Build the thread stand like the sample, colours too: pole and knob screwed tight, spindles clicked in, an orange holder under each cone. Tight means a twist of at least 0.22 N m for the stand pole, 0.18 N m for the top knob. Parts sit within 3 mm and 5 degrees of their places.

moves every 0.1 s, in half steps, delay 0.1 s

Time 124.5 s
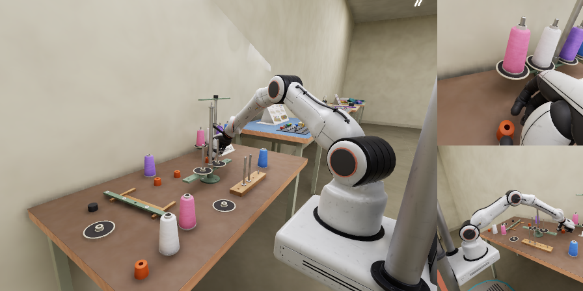C515 R487607566459591493484501599024t523534655i524598657m509562605r486557593l469555585e560501455

R501514497
R501502497
hold
hold
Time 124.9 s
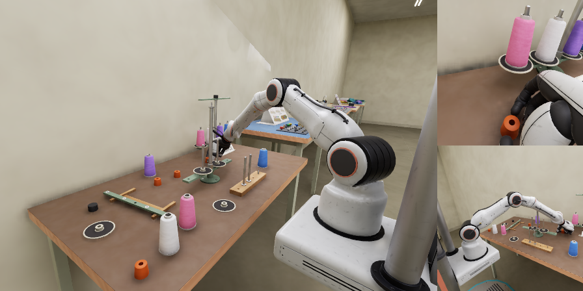C515 R486611565458591494485500599024t523534655i524598657m509562605r486557593l469555585e559503456

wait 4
Rt501506500i501495500
R502496496500498500500
Ri500495500
R502496499i500495500
Rt500501500i500495500
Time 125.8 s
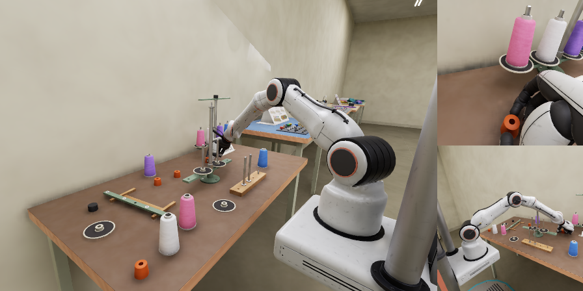C515 R486611565459591493484500599016t524540655i524593657m509562605r486557593l469555585e559503455

Rt500502500i501495500
Rt500503500i501495500
Rt500499499i500499499
Rt500502498i500497498m500500499r500500499l501500499
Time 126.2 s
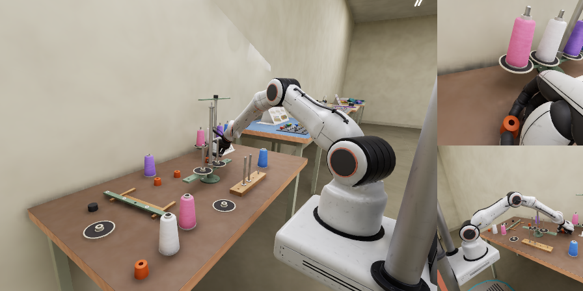C515 R486611565459591493484500599012t524542655i525588657m509562605r486557593l469555585e559503456

Rt501506497i501494497m500500496r500500496l501501496
Rt501509497i502492497m500500495
Ri501492497m500500495r500500496l501501496
Rt501510497i501491496m500500496r500500496l501501497
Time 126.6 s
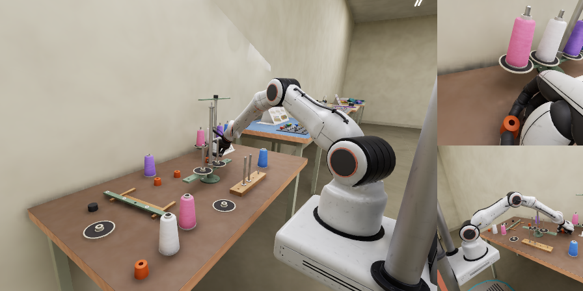C515 R486611565459591493484500599012t525542654i525588656m509562601r486557590l470556581e559503456

Rm500500496r500501496l501501497
R502496499m500500496r500501496l500501497
R502480499500502500500m500500496r500501496l500500497
R501458497500504500500m500500496r499501496l500501497
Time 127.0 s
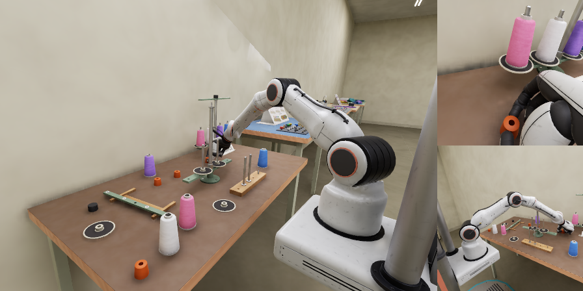C515 R486611565459591493484500599011t525542655i525588656m509562596r486557585l470558577e559503456

R504430495500506500500m500501496r499501497l500501497
R509410492500510500500
R519398485500516500500m500502498r500502498l500501498
R526396475499520498500
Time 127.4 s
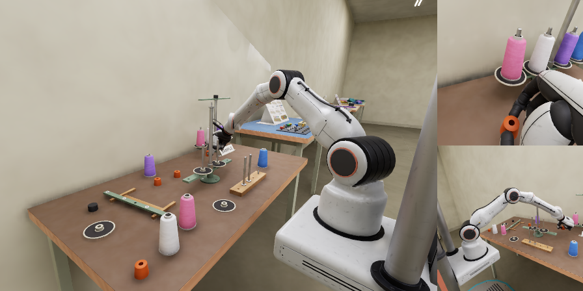C515 R487598565458590495489500599012t525542655i525588656m509563591r486558581l469559574e560494451

R534404465499524498500
R539414454499526498500m500500499r499502499
R542426444499526498500
R543436439498526497500
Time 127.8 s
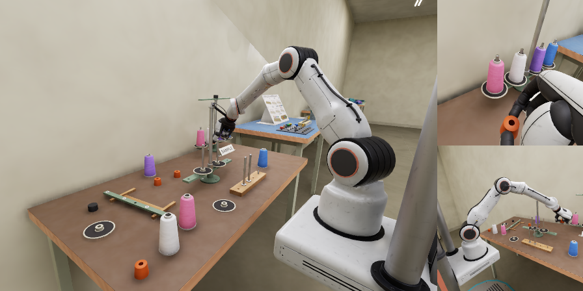C515 R495575557457590505510500599013t525542655i525588656m509564589r486561579l469560572e566474434

R543444432498528497500
R543450424499530498500
R541454416499532498500
R540458407498532497500
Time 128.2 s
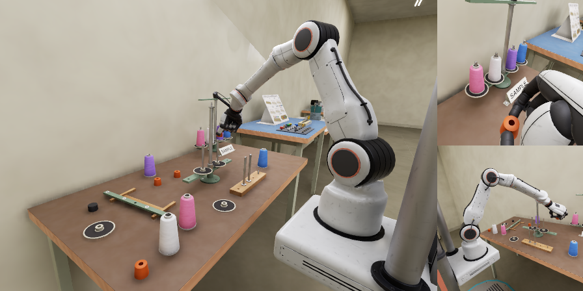C515 R505563542459590514532500595012t525542655i525588656m509564589r485561579l469560572e571462416

R533462400498532497500
R524466394496534498500
R514470390496536498500
R499472389496536498500
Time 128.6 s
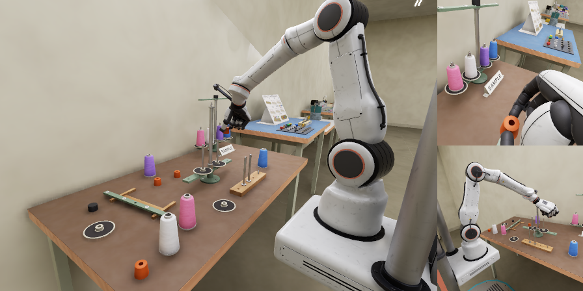C515 R512555521464590524555499583012t525542655i525588656m509564589r485561579l469560572e577455398

R480474393496536498500
R455478400496536498500
R432486416496536498500
R410496433494536499500
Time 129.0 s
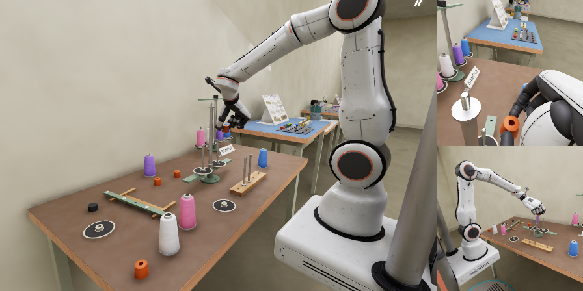C515 R508549502471590533574499567012t525542655i525588656m509564589r485561579l469560572e577454393

R402510453494536499500
R413530475496536498500
R430544487497532499500
R461546496498522501500
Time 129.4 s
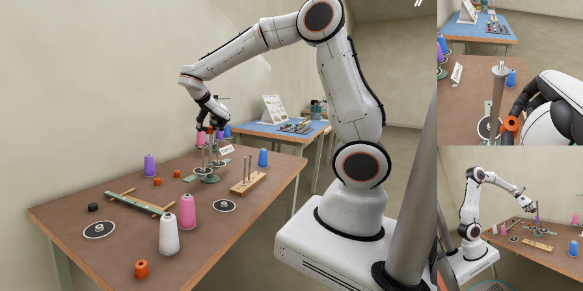C515 R487552491484591539591498541012t525542655i525588656m509564589r485561579l469560572e553464402

R484538499498514501500
R500520500
hold
hold
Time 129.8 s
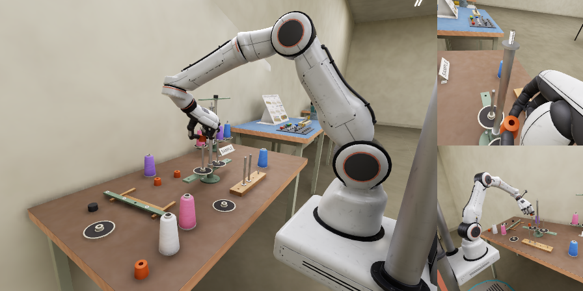C515 R484559491488591540595498532012t525542655i525588656m509564589r485561579l469560572e548467405

R502498499498500501500
hold
R502502499
R504510499
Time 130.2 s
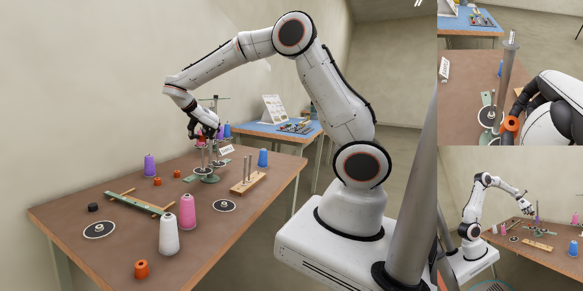C515 R484559491487591539595499532012t525542655i525588656m509564589r485561579l469560572e548467405

R506516501
R506518501
R503520501
R502524499
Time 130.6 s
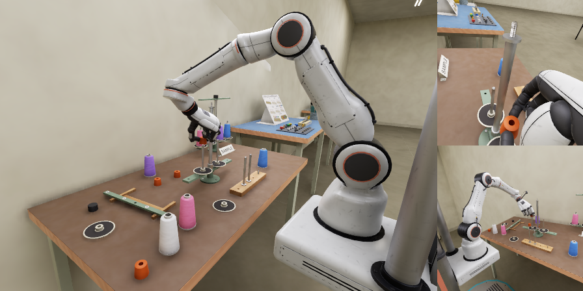C515 R484562491487591539595499532012t525542655i525588656m509564589r485561579l469560572e547468405

R502532499
R502548499
R503566501
R502574499
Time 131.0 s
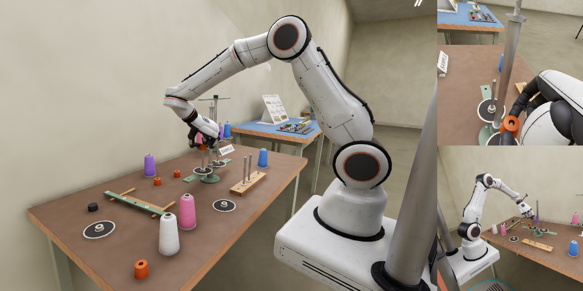C515 R484572491488591539595499532012t525542655i525588656m509564589r485561579l469560572e543471407

R503572498
R503566498
R502554499
R502536499
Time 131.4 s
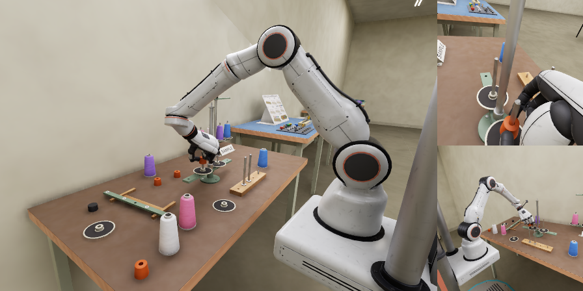C515 R484586491488591539595499532012t525542655i525588656m509564589r485561579l469560572e539474410

R503520501
hold
R502500499498500501500
hold
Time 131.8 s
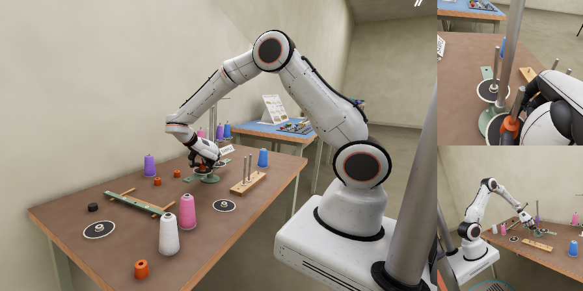C515 R484592491487591539595499532012t525542655i525588656m509564589r485561579l469560572e537476411

hold
Rt500506498i501494498
Rt500501500i500498500
R502498499t500499500i500501500
Rt500498500i500502500
R503488501t500498500i500502500
R503476501t500497500i500503500
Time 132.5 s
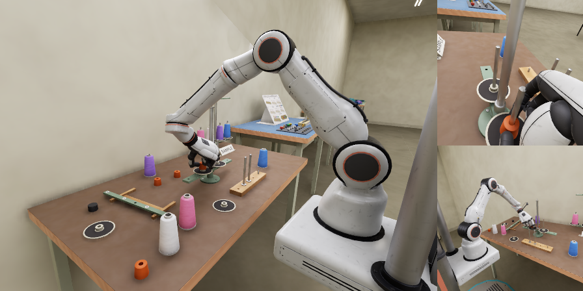C515 R484591491487591539595500532015t525540655i525589657m509564589r485561579l469560572e538476410

R502470499t499494500i499508500m500499504r500499502l500499502
R502468496500502500500i499508500m500498509r501495505l501497507
R500464486500508500500t499497500m500497511r500499507l501498505
R491458472501510502500m500499510r500499505l501498507
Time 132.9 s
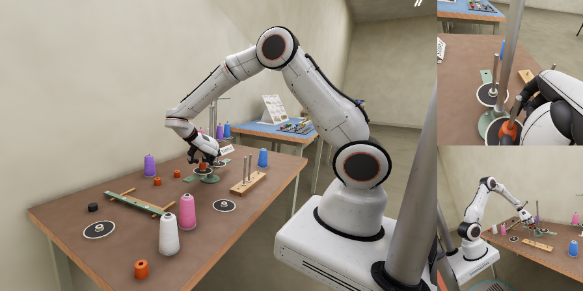C515 R485586490487591539595500532023t524535655i524597657m509562593r486559582l469558575e539474409

R473464450500496500500m500500507l501499506
R453474435500482500500r500500503l501498504
R430494441500472500500r500500503l501500502
R415514461500468500500m500501501r500500503l501500502
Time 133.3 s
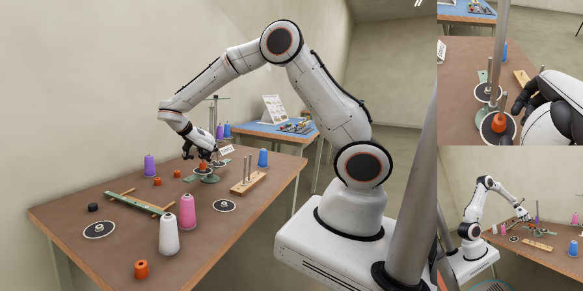C515 R476578479485591538593500537024t524534655i524598657m509561604r486558589l470555583e539472402

R411528484500468500500r500500503
R410532499501468502500r500500503
R410536514499470503500
R414542523499470503500r500499502
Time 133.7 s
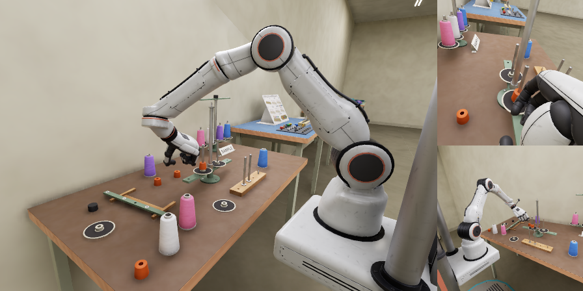C515 R458584475478591535583499555025t524534655i524598657m509562605r486558592l470555585e533477402

R423550529499470503500
R440556529499474503500
R464554522501480504500
R486544512501488504500
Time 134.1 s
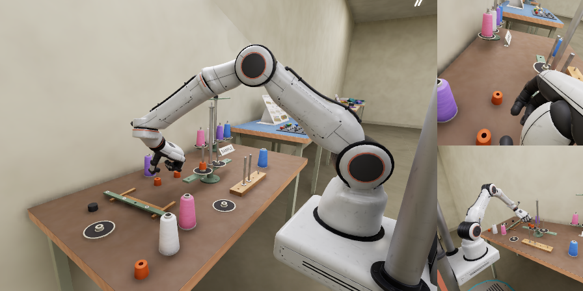C515 R440595480472592529570499571025t524534655i524598657m509562605r486557594l470556585e524487405

R498522504
R502506503501498502500
hold
R503498501
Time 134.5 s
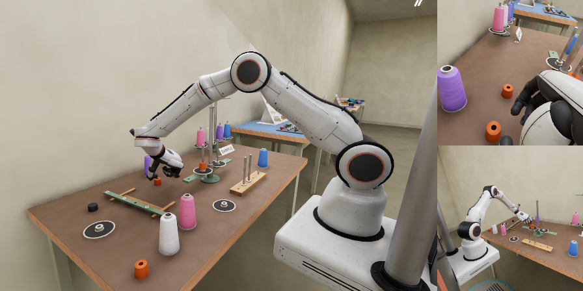C515 R438601481469591527566500575025t524534655i524598657m509562605r486557594l470556585e522489406

hold
hold
R504500502
hold
hold
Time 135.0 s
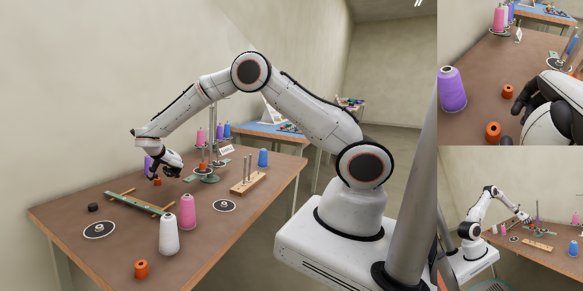C515 R438601481469591527566500575025t524534655i524598657m509562605r486557594l470556585e522490406

hold
R490506510
R476516519
R471528522500498500500
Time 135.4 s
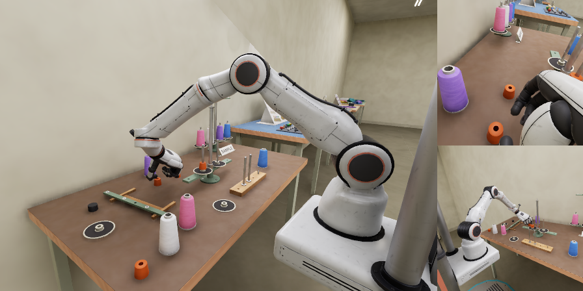C515 R435603483469591527566500575025t524534655i524598657m509562605r486557594l470556585e520493408

R476534519
R488534511
R499528503
R503514501
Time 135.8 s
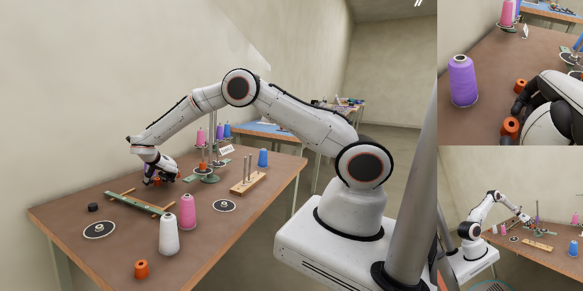C515 R432611486469591527565500576025t524534655i524598657m509562605r486557594l470556585e517500410

R503502501
hold
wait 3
R503496501
hold
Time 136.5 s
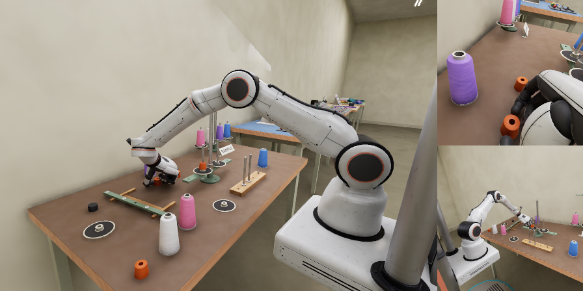C515 R432611486469591527565500576025t524534655i524598657m509562605r486557594l470556585e517500410

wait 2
Rt500506500i500495500
hold
Ri500495500
Ri501495500
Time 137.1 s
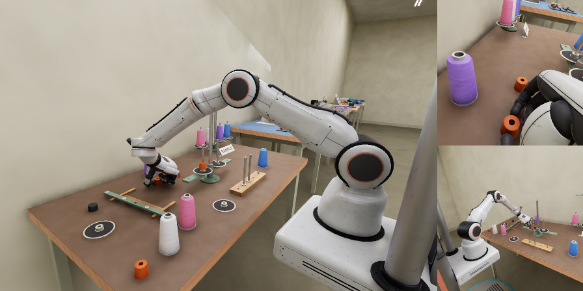C515 R432611486469591527565500576018t524539655i524595657m509562605r486557594l470556585e517500410

Rt501501500i501495500
Rt501502500i501495500
Rt500503500i500495500
Rt500499499i500499499
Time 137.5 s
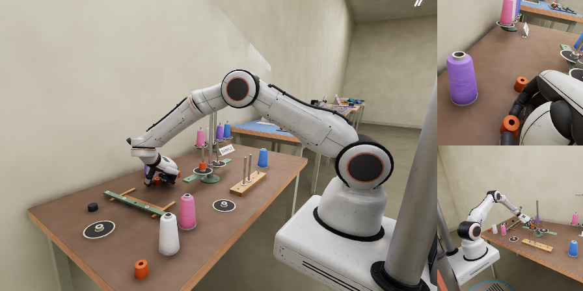C515 R432611486469591527565500576013t525541655i525589657m509562605r486557594l470556585e517500410

Rt500502498i500497498m500500498r500500498l500500498
Rt500506497i501494496m500499495r500500496l500500496
Rt501509497i502492496r500500496l501500496
Rm500500495r500500496l501501496
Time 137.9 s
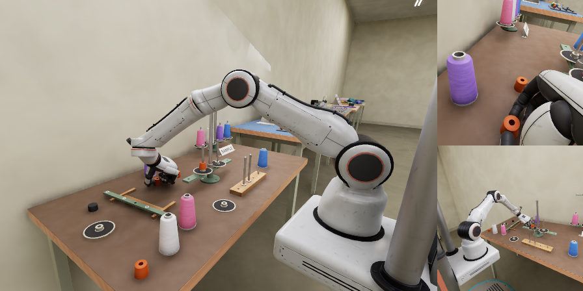C515 R432611486469591527565500576012t524541654i525588656m509562602r486557591l470556582e517500410

Rt501509498i501491497m500500495r500500496l501501496
Rm500500496r500501496
Rm500500496r500501496l500501497
Rm500500496r500501496l500501497
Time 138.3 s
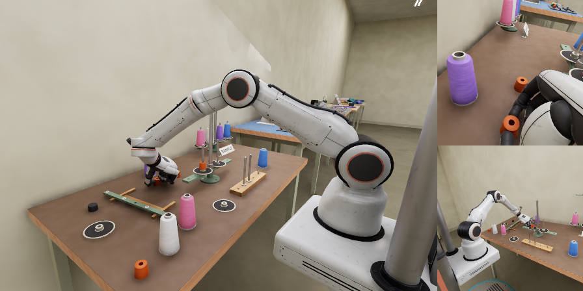C515 R432611486469591527565500576012t525542655i525588657m509562595r486557585l470557577e517500410

Rm500500496r499501496l500501497
Rm500501496r499501497l500501497
hold
Rm500502498r500502498l500501498
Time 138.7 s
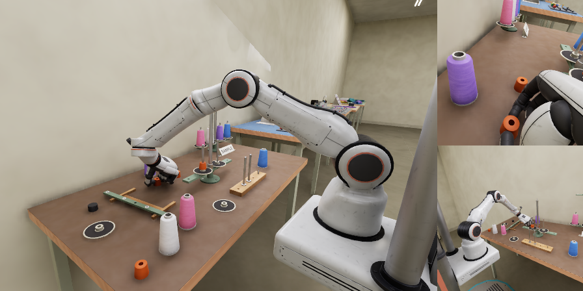C515 R432611486469591527565500576012t525542655i525588657m509563590r486559580l469559573e517500410

hold
hold
R503480501500498500500r499502499
R502460503500494500500
R505434507500486500500
